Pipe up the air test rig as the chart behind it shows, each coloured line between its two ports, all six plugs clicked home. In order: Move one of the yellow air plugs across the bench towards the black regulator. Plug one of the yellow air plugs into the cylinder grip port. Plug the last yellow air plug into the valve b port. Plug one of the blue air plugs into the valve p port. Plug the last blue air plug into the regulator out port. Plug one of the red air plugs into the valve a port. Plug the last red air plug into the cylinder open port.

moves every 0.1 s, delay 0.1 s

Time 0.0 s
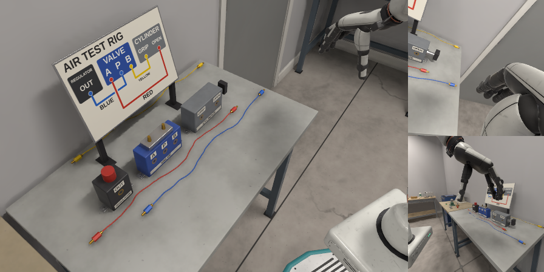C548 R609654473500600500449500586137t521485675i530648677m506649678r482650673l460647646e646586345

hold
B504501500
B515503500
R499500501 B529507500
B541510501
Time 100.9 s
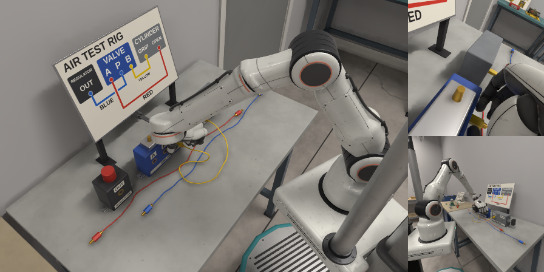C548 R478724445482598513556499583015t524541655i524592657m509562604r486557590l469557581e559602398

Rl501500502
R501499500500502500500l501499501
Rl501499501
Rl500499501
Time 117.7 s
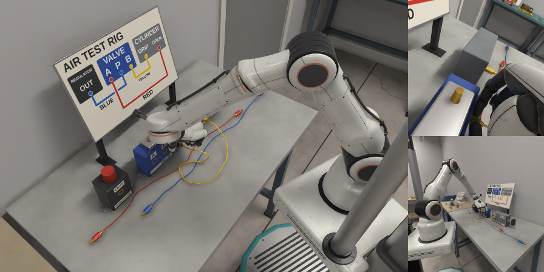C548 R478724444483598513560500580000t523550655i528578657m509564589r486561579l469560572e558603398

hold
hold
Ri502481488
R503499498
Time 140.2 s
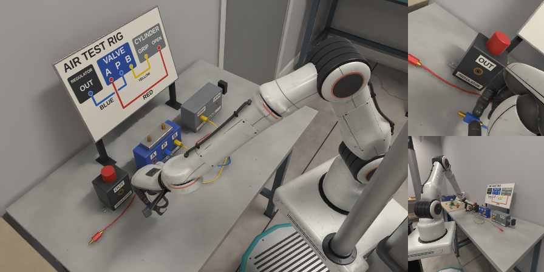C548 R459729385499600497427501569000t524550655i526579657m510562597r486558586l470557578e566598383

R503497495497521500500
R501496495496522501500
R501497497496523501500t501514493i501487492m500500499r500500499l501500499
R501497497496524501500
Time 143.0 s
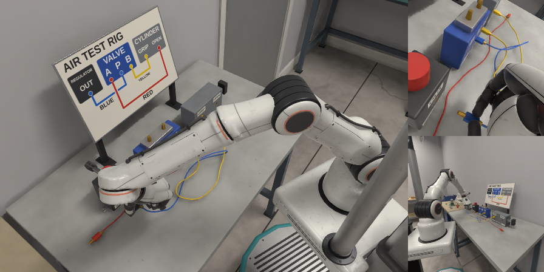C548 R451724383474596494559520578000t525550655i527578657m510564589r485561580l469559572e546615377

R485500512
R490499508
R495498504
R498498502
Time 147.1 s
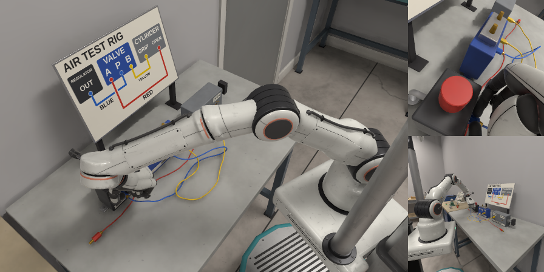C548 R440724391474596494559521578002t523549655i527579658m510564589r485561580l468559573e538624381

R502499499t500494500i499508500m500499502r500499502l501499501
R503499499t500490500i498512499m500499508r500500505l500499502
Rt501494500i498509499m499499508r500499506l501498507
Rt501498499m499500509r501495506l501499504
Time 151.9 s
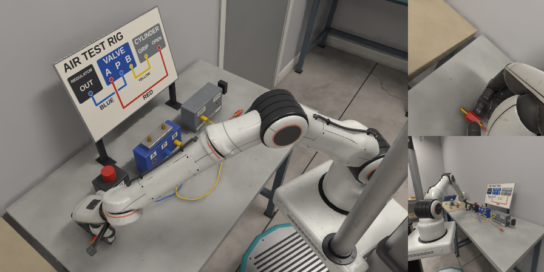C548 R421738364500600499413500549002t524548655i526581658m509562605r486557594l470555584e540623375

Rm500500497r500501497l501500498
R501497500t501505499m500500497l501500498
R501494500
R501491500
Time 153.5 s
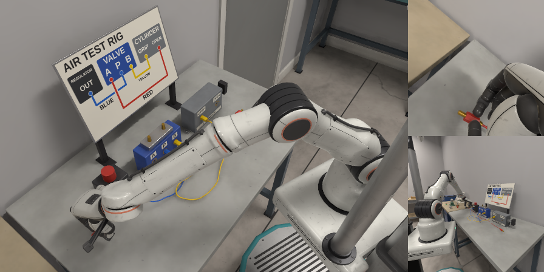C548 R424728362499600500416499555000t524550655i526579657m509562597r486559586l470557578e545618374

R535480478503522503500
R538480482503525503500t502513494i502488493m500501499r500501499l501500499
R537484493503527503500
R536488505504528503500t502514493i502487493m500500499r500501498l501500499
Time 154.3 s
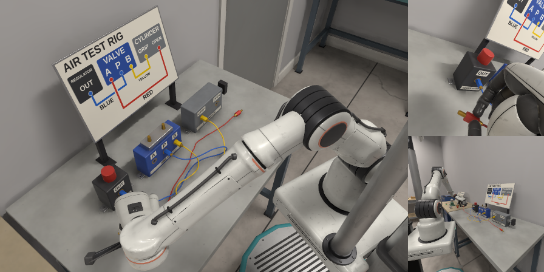C548 R452715360489599511475486596000t524550655i526579657m509563594r486559583l469558576e555611364

R533495527503528503500
R533497533503528503500t503517491m500501499r500501498l501500499
R534500540504527502500t503518491i504483490l501500499
R537504547504528502500
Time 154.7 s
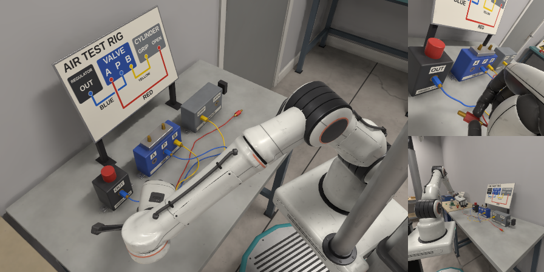C548 R465713371489598519516483597000t524550655i526579657m509563592r486560582l469559575e555610366

R535509550503525502500t503519490i504482489m500500499l500500499
R531513551502521502500
R524515546502515501500t503520489i504481488m500500498r499501498l500500499
R517516538502510500500
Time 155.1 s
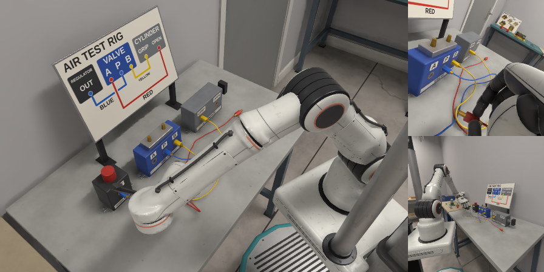C548 R479717392492596525550482584000t525550655i526579657m509564591r486560581l469559574e555607374

R511513528501506500500
R507508518501503500500
R505504509
hold
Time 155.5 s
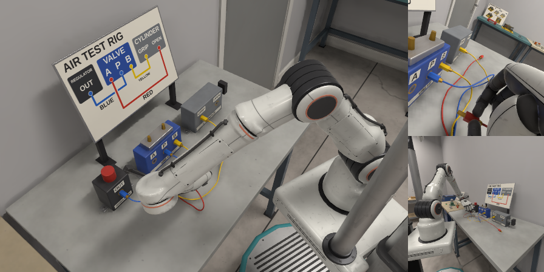C548 R484723405494596527559482579000t525551655i527579657m509564590r485561580l469559573e554607378

hold
hold
R495500505500501499500
R489500509499501499500
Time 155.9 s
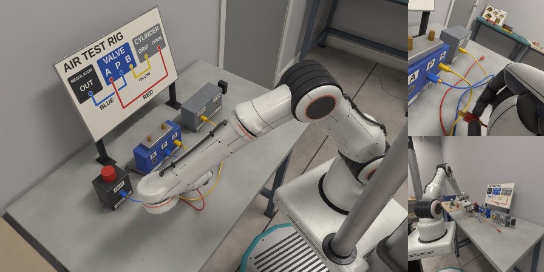C548 R485723406494596528559481578000t525551655i527579657m509564590r485561580l469559573e554607379

R484501514498501499500
R480500517498500499500
R477501519499500499500
R475500518500500499500
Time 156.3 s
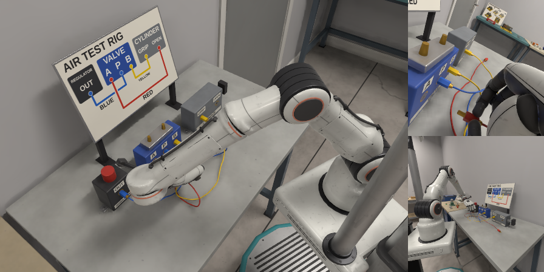C548 R478724411497597526560481578000t525551655i527579657m509564590r485561580l469559573e549611381

R480500515
R485499512
R491499509
R495499505
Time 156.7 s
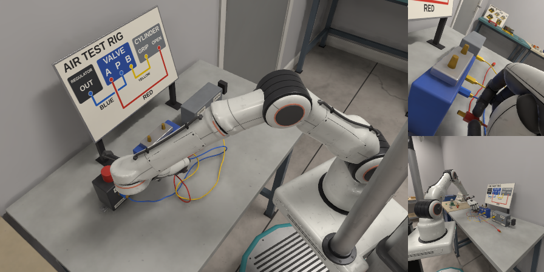C548 R469724418499597525560480578000t525551655i527579657m509564590r485561580l469559573e543617384

R498499502
hold
R501499500
hold
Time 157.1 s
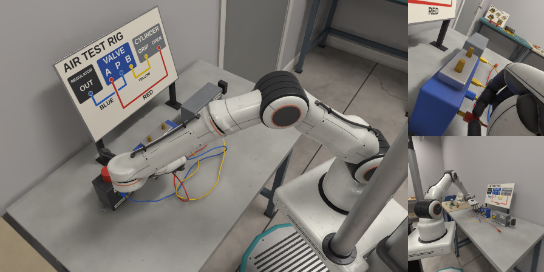C548 R467724419498597526560481578000t525551655i527579657m509564590r485561580l469559573e542618384

hold
R500499500
R499499501
R498499502
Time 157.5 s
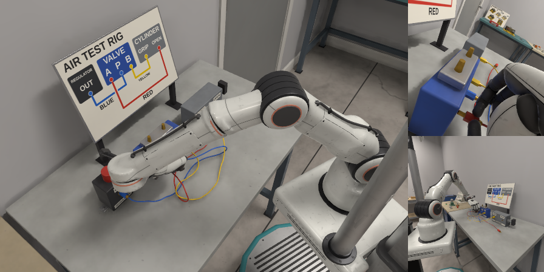C548 R467724419498597526559481578000t525551655i527579657m509564590r485561580l469559573e542618384

R498499503
R498499503
R498499503
hold
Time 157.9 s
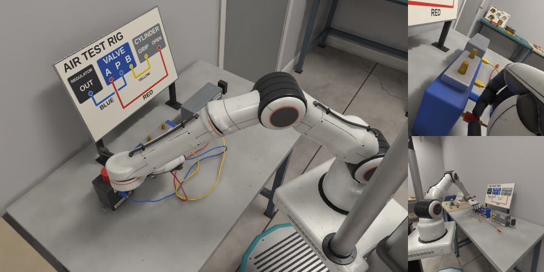C548 R465724420498597526560481578000t525551655i527579657m509564590r485561580l469559573e541619385

R499499501
hold
hold
R498500503
R495500505
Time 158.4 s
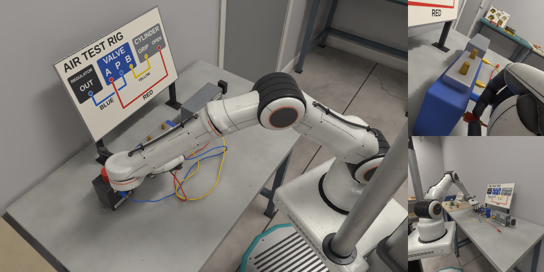C548 R465724420498597526560481578000t525551655i527579657m509564590r485561580l469559573e541620385

R494500507
R494499507
R492499507
R491499507t506520490m500500499l501501499
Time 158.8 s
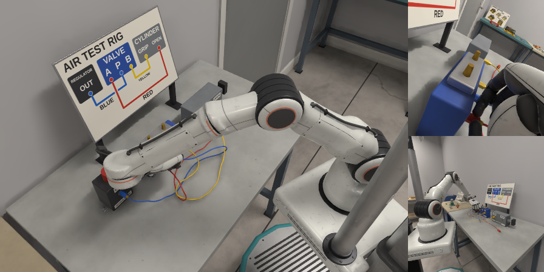C548 R464724422498597526560481578000t523551654i527579657m509564590r485561580l469559573e540621385

Rt505520490i504480488
hold
hold
R495500505
R494500506
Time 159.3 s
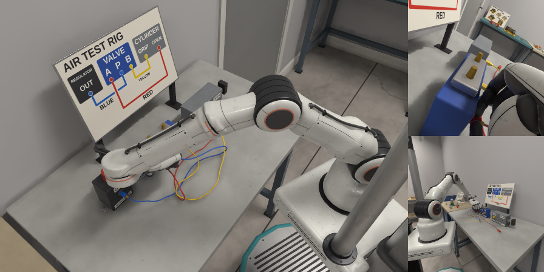C548 R462724423498597526560481578000t521551655i526579657m509564589r485561579l469560572e539622386

hold
hold
hold
R499500503
R502500500
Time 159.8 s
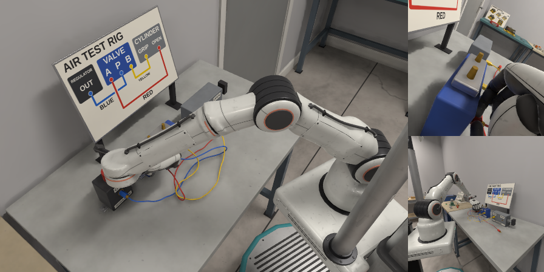C548 R462724423498597526560481578000t520551654i526579657m509564589r485561579l469560572e539622386

R503500500
hold
hold
R503500500
R504500499
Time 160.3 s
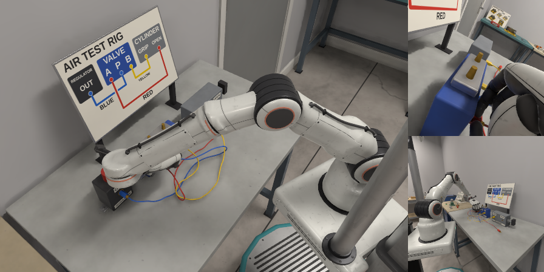C548 R462724423497597526560481578000t521551655i526579657m509564589r485561579l469560572e540621386

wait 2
R503500499t502510495i502490494
R502500499t499500500i500499500l500500501
Rt500499500i500501500l500500501
R502500499499500500500t500498500i500502500l501500500
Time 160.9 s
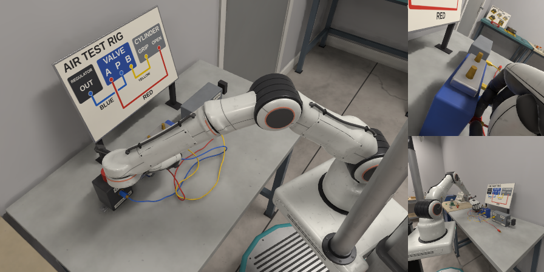C548 R462724423497597526560481578000t522550655i526579657m509564589r485561580l469560572e540621386

Rt500498500i499503500l501500499
R502500500t500497500i500503500
Rt501492500i499510499m500499506r500497504l501497503
R502499499t502491500i499511499m500499508r501496505l500498504
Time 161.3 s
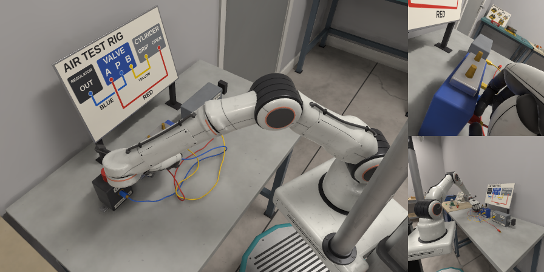C548 R463724422498597525560481578004t522548655i525582658m509564589r485561579l469560572e540621386

Rt502495500i499507500m500499508r500498509l501497508
Rt501500500m499500509r500500506l501499505
Rm499500508r500500504
Rm500500506r500500503l501500502
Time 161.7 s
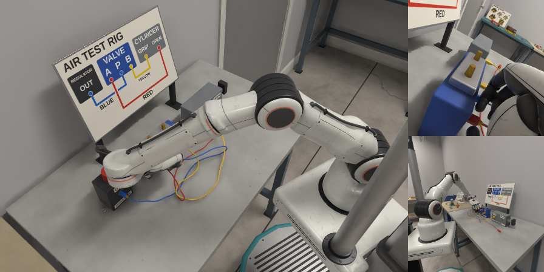C548 R463724422498597525559481578016t524540655i524592657m509562599r486558588l469556580e540621386

R503498499i500500499r500500503l501500502
R509493495r500500503l500500502
R516487490r500500503l500500503
R524479489500503500500r500499502
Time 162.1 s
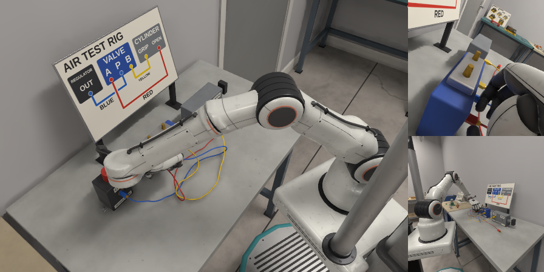C548 R464723421498597525559481578015t524541655i524592656m509562605r486558592l469556582e541619385

R529475493500507501500
R534481508498515501500
R538491524497523502500
R537497532497526502500
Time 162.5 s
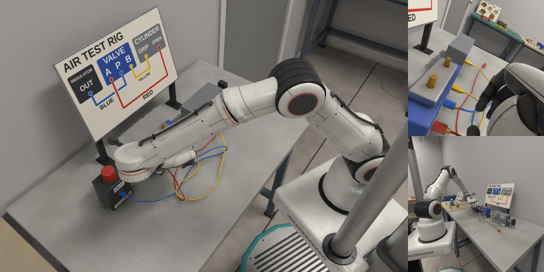C548 R477714419498597524568484571015t524541655i524592656m509562605r486557594l469556584e550610386

R537499533497527502500
R538498534497528502500
R538499533497527502500
R538499533497526502500
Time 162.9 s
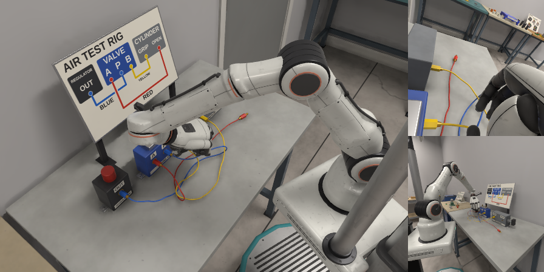C548 R492714433502598520591490539015t524541655i524592656m509562605r486557594l469556584e554606396

R538499533497526502500
R537498532497527502500
R537498532497527502500
R537499534497526502500
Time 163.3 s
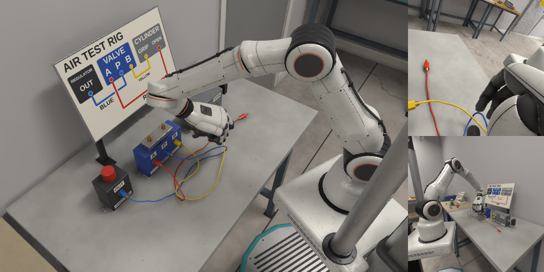C548 R509714447504599513600496501015t524541655i524592656m509562605r486557594l469556584e560603408

R537502535497526502500
R533509539497526502500
R529515544497526503500
R526520548497525503500
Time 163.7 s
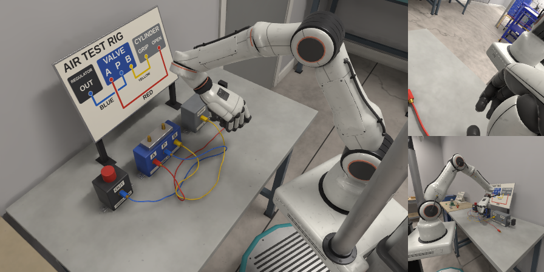C548 R523715463504600507592499462015t524541655i524592656m509562605r486557594l469556584e565603420

R523521547498523503500
R520520541499520502500
R516516534499516502500
R511510522500511502500
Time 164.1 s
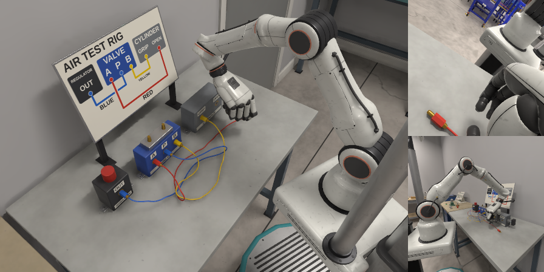C548 R533725483503600501572499431015t524541655i524592656m509562605r486557594l469556584e567611437

R507506514501507502500
R504503507501503501500
hold
hold
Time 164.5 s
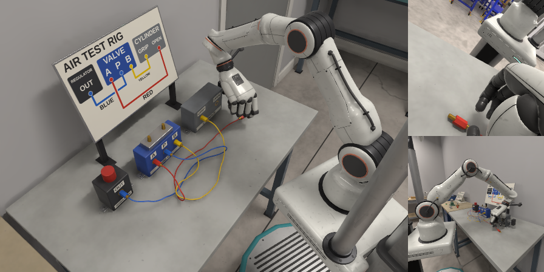C548 R536728490501600500563499422015t524541655i524592656m509562605r486557594l469556584e569615443

hold
hold
R502506500t500502500i500498500
R503514502t500505500i500495500
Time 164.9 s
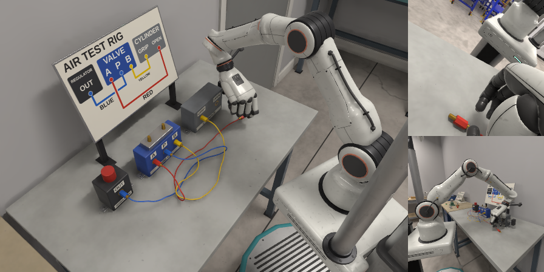C548 R536728490501600500563500423015t524541655i524592656m509562605r486557594l469556584e569615443

R504517502
R503515501500501501500i501495500
R502512500t501502500i501495500
R502508500t500502500i500495500
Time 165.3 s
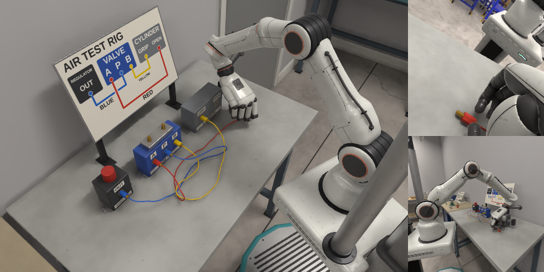C548 R537735491500600500563500422008t524546655i525587657m509562605r486557594l469556584e568617445

R502504500t500503500i500495500
Rt500503500i500495500
Rt500504500i501495500
Rt501502498i501497498r500500499
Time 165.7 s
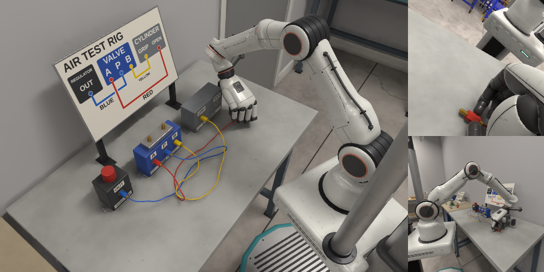C548 R537738491500600500563500422002t524549655i526582657m509562605r486557594l469556584e567618446

Rt501503498m500500498r500501498l501500498
Rt501505498i501495498m500500497r500501497
R501498499t500504499i500496499m500500497r500501497l501500497
R501495499m500500498
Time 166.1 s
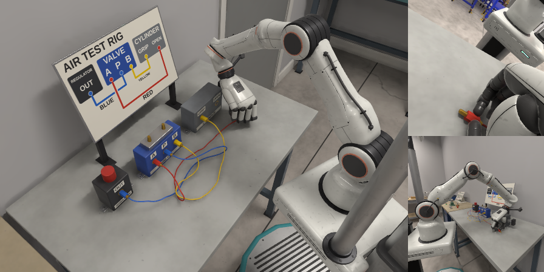C548 R537738491500600500563500422000t525550654i526580656m509562603r486557592l470556583e567618446

R501491499t500505498i500495498m500500498r500500498
R501487500i501495498m500500498r500500498l500500499
R501483500t501506497i501494497m500500498l500500498
R501481500
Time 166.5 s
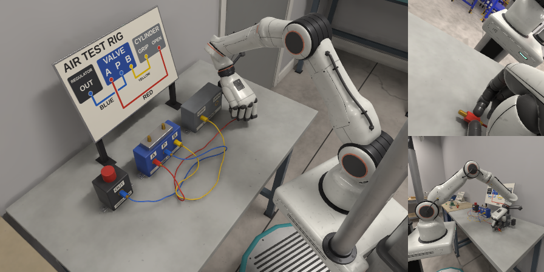C548 R537734491500600500563500422000t524550655i526580657m509562601r486558589l470556581e568617445

R500487499t501508497i501493496m500500498r500501498l500501499
R501496499
Rt501509497i502492496m500500498l501500499
hold
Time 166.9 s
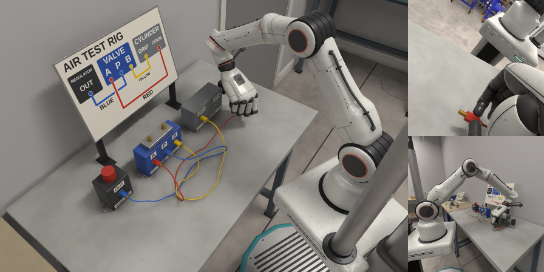C548 R537729491500600500563500422000t524551655i526580657m509562598r486558587l469557579e569615444

Rt501510496i502490495m500500498r500500498l500500499
hold
R501499499500499500500
R501499498501495500500t501511495i502488494m500500499r499501499l501501499
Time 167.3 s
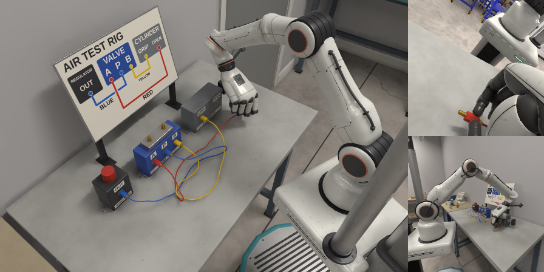C548 R537729491500600500563500422000t524551655i526580657m509562596r486558586l469557578e569615444

R501498497501491499500
R501497496501486499500t502512494i502487493m500500498r500501499l501500499
R501497495502481499500
R502497493503478498500t502514493i503487492r500501498l500500499
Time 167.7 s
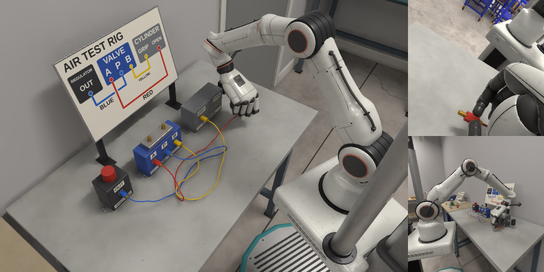C548 R537729490501600501573500431000t524551655i526579657m510562595r486559585l470558577e568613441

R502496492503475498500
R502495492503474498500t502515493i503485491m500501499l500501499
R502495492503474498500
R502496493503474499500
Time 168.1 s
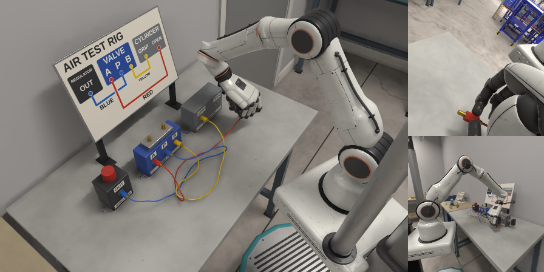C548 R538728488501600506593501463000t525551655i529579657m510563594r486560583l469558576e568607432

R501496493503474499500t502516491i500484490m500500498r500500498l501500499
R501496493503474499500
R502496493504474500500
R502496493504474500500t502518491i500483490r499501499l500500499
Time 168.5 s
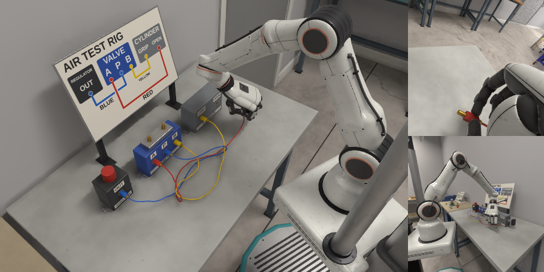C548 R538726485499599510600500502000t525551655i529579657m510563592r486560582l469558575e571601423

R503495493503473501500
R503496493503474501500t503519490i501482489m500501499r500501499l500501499
R503496493503474502500
R503496494503475502500
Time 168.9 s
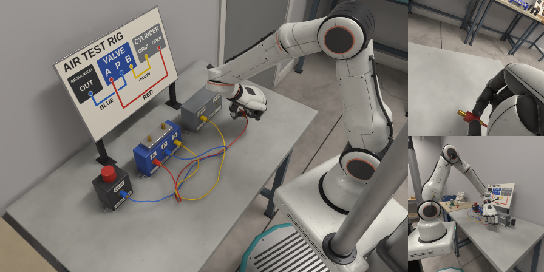C548 R538725483493599513591501542000t525551655i527579657m510563591r486561581l469559574e579594413

R504496494503476502500
R503496494503479501500t503520489i503481488m500500499r499501499l501500499
R502497496502484501500
R502498497501489501500
